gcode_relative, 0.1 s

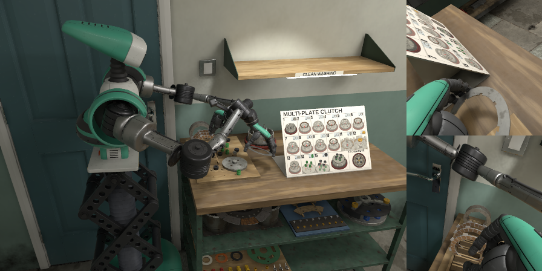R 383 5 215, -41 19 -89, 9 98 17, 2, tips 15 34 124, 16 59 125, 6 44 74, -10 40 66, -21 39 59. L 605 -14 95, -21 -20 -96, -97 18 17, 96, tips 15 19 119, 22 -112 121, 4 -110 123, -13 -106 122, -28 -104 102. Base. Camera 143 -1204 801, 15 88 -44, 99 -17 0

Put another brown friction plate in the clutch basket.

T1 G91 G1 X0.0 Y0.0 Z0.0 A0.0 B0.0 C0.0 S2.7
T2 G91 G1 X8.8 Y15.4 Z5.1 A3.0 B-1.7 C6.6 S96.0
